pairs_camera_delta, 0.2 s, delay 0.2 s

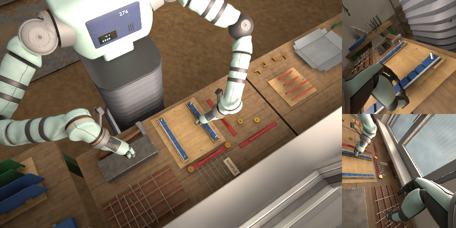R -156 130 769, 0 43 90, 91 37 -17, 29, tips 12 11 105, 12 68 106, 5 37 62. L 149 33 1075, -1 25 97, 87 -47 13, 10, tips 15 -23 91, 15 -53 92, 5 -38 53. Base. Camera 1001, 0 -43 -90

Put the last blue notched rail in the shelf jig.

R: position x=+0 y=+0 z=+0 grip=-1 thumb thumb_x=+0 thumb_y=+0 thumb_z=+0 index index_x=+0 index_y=+0 index_z=+0 middle middle_x=+0 middle_y=+0 middle_z=-1 | L: position x=+0 y=+3 z=+4 rotation rx=+0.7 ry=-0.5 rz=+0.8 grip=-10 thumb thumb_x=-1 thumb_y=-7 thumb_z=-3 index index_x=+2 index_y=+9 index_z=-5 middle middle_x=+0 middle_y=+0 middle_z=+1
